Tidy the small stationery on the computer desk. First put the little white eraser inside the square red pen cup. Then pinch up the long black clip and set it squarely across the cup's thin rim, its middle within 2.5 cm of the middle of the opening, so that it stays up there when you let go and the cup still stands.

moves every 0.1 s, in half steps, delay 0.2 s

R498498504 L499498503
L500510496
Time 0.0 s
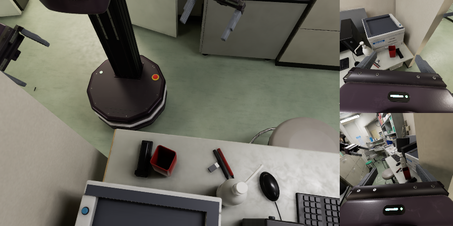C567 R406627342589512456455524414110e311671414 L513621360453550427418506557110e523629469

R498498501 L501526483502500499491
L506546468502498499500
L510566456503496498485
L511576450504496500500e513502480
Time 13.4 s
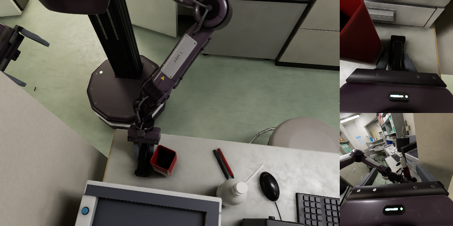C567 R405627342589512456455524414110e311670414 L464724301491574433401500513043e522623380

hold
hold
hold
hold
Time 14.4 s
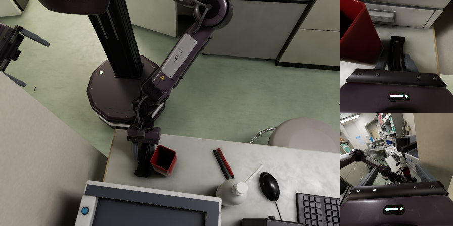C567 R406627342589512456455524414110e311671414 L464723301491574433401500514048e522621379

hold
hold
hold
L498498501500500500460
hold
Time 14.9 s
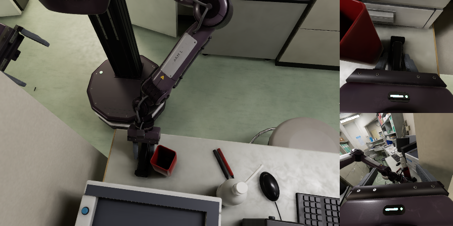C567 R406627342589512456455524414110e311671414 L464723301491574433401500514033e522621379

hold
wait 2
L501472502
L501446502
L498424501500502500500
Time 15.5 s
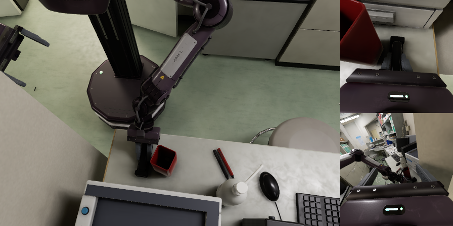C567 R406627342589512456455524414110e311671414 L464723301491574433401500514027e522621379

L497412502500506500500
L497402502500512500500
L503396501500518500500
L522402493502524499500
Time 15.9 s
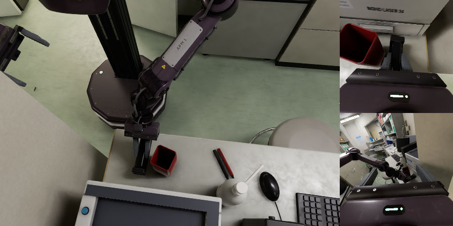C567 R406627342589512456455524414110e311671414 L464705301488574434401500517027e528615388

L545416486502526499500
L568442481500522500500
L578468477498518501500
L565486480498512501500
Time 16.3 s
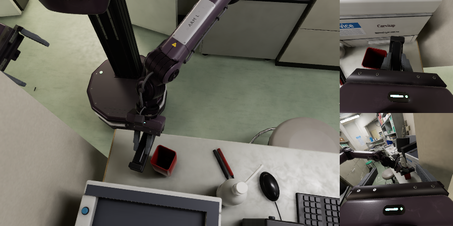C567 R405627342589512456455524414110e311671414 L471685299477574437406500534027e534612400

L545492486497506499500
L523496495499502498500
hold
hold
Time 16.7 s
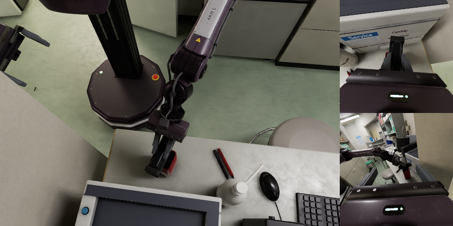C567 R406627341589512456455524414110e311671414 L484682294472574438409500541027e535613403

hold
L497512502
L497526502
L498528501
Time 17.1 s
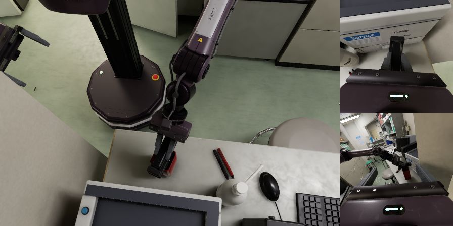C567 R406627342589512456455524414110e311671414 L484683294472574438409500541027e535613403

L498520501
L499514503
L499510503
hold
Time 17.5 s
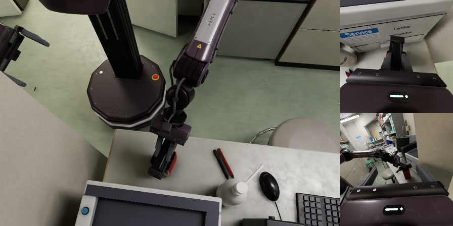C567 R406627342589512456455524414110e311671414 L484689294472574439409500541027e535614402

hold
hold
L497498502501500502528
hold
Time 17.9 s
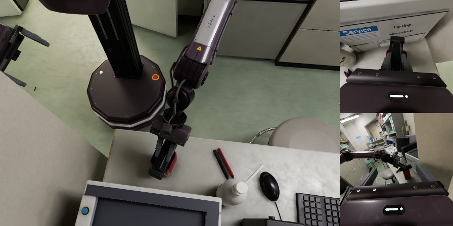C567 R406627342589512456455524414110e311671414 L484690294472574439409500541027e535614401

hold
L499498503
hold
hold
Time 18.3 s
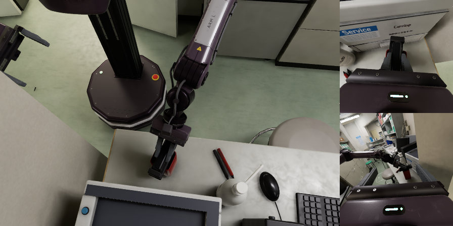C567 R406627342589512456455524414110e311671414 L484690294472574439409499541038e535614401

hold
hold
L499494503
L501480509
L503464517
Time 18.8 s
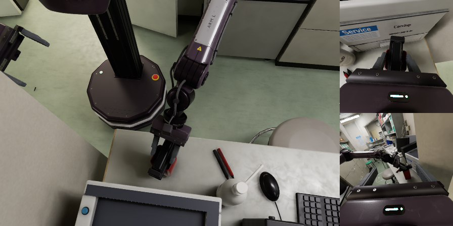C567 R406627342589512456455524414110e311671414 L484690294472574439409499541055e535614401

L509456525
L512452530
L517450541
L521448555
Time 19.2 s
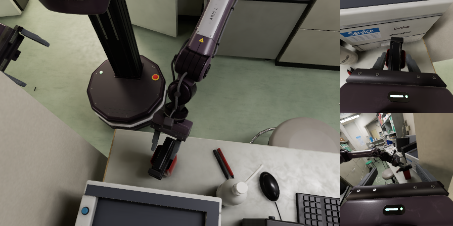C567 R406627342589512456455524414110e311671414 L486683298472574439409499541055e537614409

L526448567e506520574
L529450572e503526576
L528454570e498528568
L525458562
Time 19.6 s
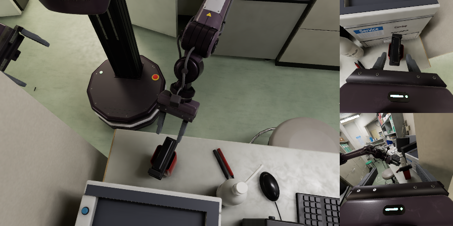C567 R406627342589512456455524414110e311671414 L491671311472574439409500541055e539618425

L519468549
L511478533
L505488516
hold
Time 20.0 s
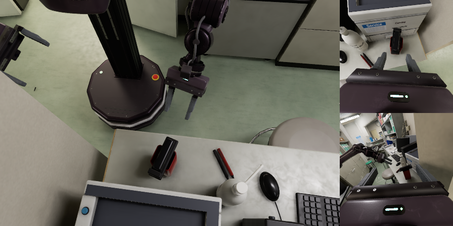C567 R406627342589512456455524414110e311670414 L497663323472574439409499541055e538622436

L499498503
hold
hold
hold
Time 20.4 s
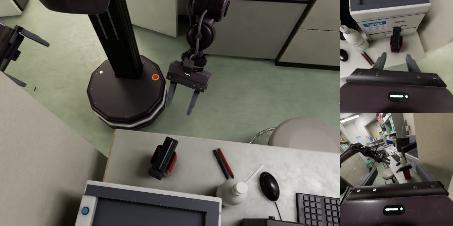C567 R406627341589512456455524414110e311670414 L497663324472574439409499541055e537622437

hold
L498498504
hold
hold
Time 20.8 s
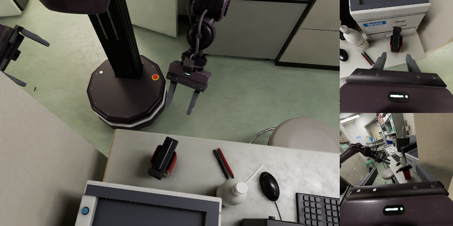C567 R406627342589512456455524414110e311670414 L497663324472574439409499541055e537622437

hold
hold
hold
hold
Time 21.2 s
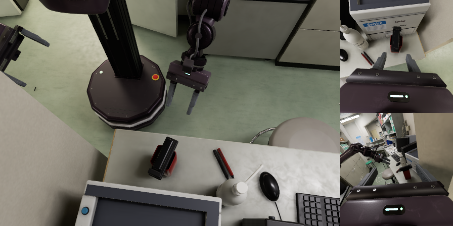C567 R406627342589512456455524414110e311670414 L497662324472574439409499541055e537622437

done
